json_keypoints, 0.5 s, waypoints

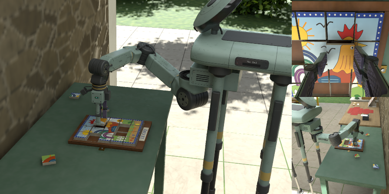R 602 182 896, 0 0 -100, 16 -99 0, 49. Base. Camera -66 1531 1676, 29 -87 -41, -94 -33 2
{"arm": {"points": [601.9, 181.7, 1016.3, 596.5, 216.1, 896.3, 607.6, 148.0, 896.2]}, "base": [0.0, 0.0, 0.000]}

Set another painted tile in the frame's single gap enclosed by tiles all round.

{"arm": {"points": [602.7, 182.0, 1006.0, 598.1, 211.6, 886.0, 607.6, 152.9, 885.9]}, "base": [-0.1, 0.0, 0.000]}
